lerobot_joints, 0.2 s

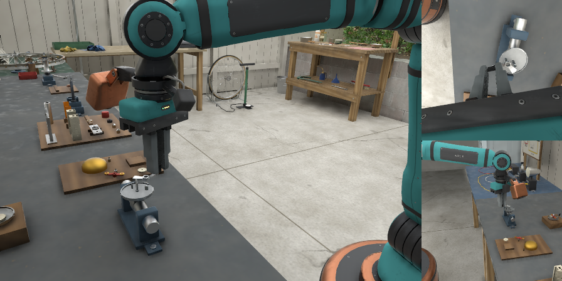R joints -46 11 87 0 81 54, 554 514 111, 0 0 -100, 14 99 0, 14. Camera 230 903 356, 46 -81 -37, -87 -50 2
{"j1.pos": -46.2, "j2.pos": 11.1, "j3.pos": 87.4, "j4.pos": 0.1, "j5.pos": 81.2, "j6.pos": 54.2, "grip.pos": 13}

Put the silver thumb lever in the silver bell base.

{"j1.pos": -46.1, "j2.pos": 11.2, "j3.pos": 87.9, "j4.pos": 0.1, "j5.pos": 80.6, "j6.pos": 54.2, "grip.pos": 8}
